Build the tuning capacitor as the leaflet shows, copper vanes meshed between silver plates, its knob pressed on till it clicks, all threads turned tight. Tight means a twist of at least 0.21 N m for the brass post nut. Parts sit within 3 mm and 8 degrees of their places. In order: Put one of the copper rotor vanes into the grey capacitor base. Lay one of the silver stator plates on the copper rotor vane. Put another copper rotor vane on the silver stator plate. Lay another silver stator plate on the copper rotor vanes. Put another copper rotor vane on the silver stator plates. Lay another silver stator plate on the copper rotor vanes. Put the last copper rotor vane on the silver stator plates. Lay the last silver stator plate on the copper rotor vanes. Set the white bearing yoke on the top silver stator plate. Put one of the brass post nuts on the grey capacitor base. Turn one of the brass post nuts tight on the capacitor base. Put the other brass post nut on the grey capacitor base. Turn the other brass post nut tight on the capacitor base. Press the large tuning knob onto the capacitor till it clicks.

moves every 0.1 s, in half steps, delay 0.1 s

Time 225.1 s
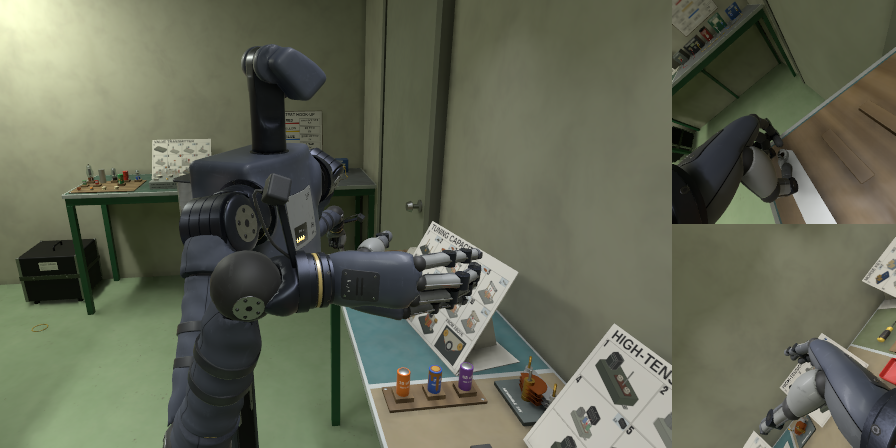C518 R528550379562504579579501438096t515488623i521606624m504606625r487607622l472604602e452622375 L506676682510599493501493400015t517474606i517432608m507457574r490460566l479461559e470622586

hold
Lt500497500i501504500
Lt500496500i501505500
Lt500496500i500505500
Li500505500
Lt500498500i500505500
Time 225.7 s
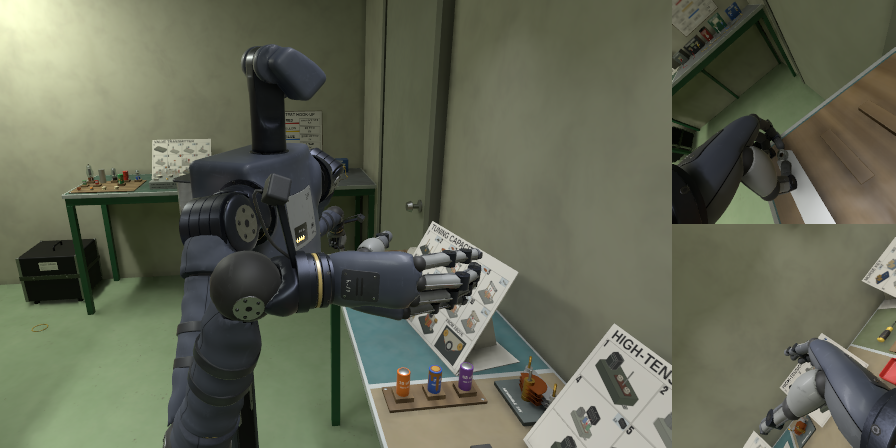C518 R528550379562504579579501438096t515488623i521606624m504606625r487607622l472604602e452622375 L506676682510599493501493400009t517470606i518437608m507457574r490460566l479461559e471622586

Lt500498500i501505500
Lt500497500i500500499
Lt500501500i500501499
Lt500499499i500504498m500500499r500500499
Lt500497498i501507497m500500497r500500497l501499498
Lt501495498
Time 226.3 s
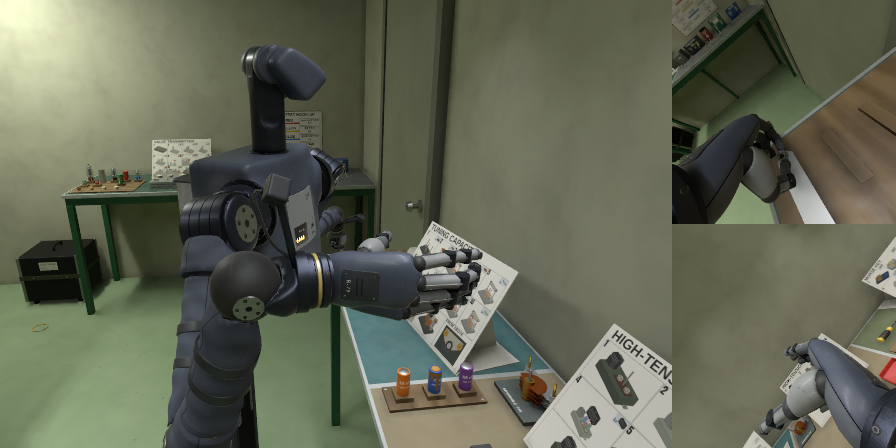C518 R528550378562504579579501438096t515488623i521606624m504606625r487607622l472604602e452622375 L506676682510599493501493400006t517469606i518440608m507457574r490460566l479461559e471622586

L500494500i501506497m500500497r500500497l501499497
L500488500t500495498i501507497m500500497r500500497
L500482500m500500497r500500497l500500498
L498478499m500500497r500500497l500500498
L500474500
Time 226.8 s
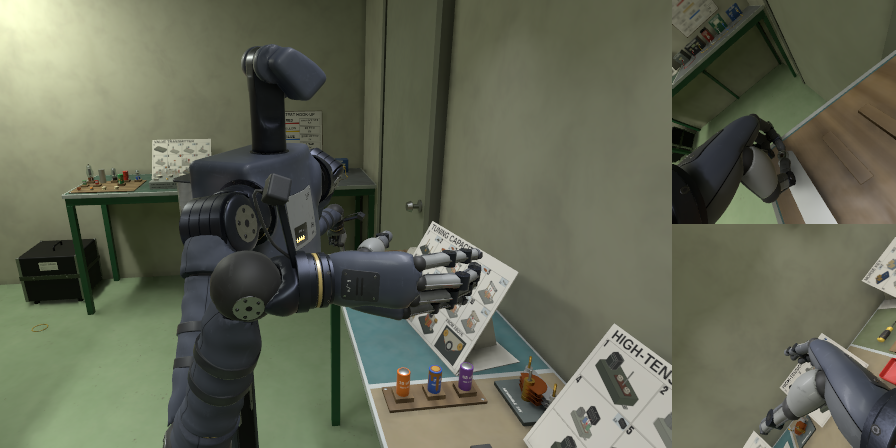C518 R528550379562504579579501438096t515488623i521606624m504606625r487607622l472604602e452622375 L506674682510599493501493400004t518467606i518440608m507456569r490460561l479460556e470622587

L500474500t500496498m500500497r500499497l500499498
L500482500
Lm500500497l500499498
Lm500499498r499499498l500499498
hold
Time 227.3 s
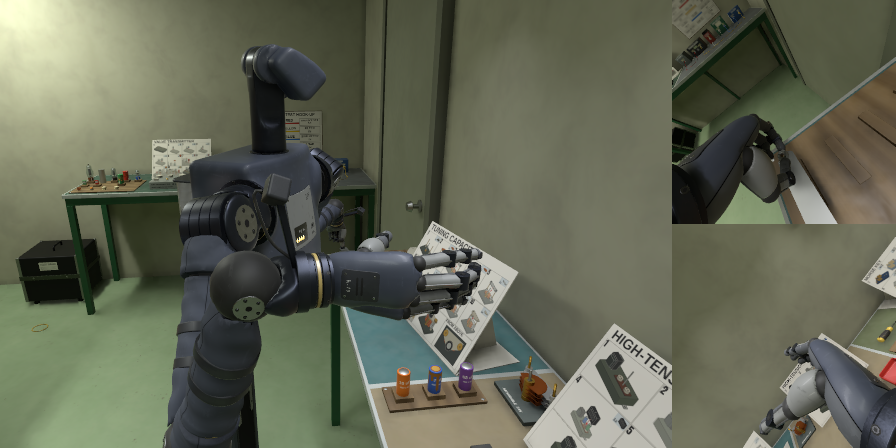C518 R528550379562504579579501438096t515488623i521606624m504606625r487607622l472604602e452622375 L506669682510599493502493400004t518467606i518440608m507456564r490459557l478459552e469621587

L501496498
L508478491501504498500t500498499i501506497m500499499r500498499
L518456483502506497500
L533442466505512496500t500499499m500500501r500499500
L546436453509518494500i501505497r500500501l500500501
L555436443509522494500i501505498r500501502
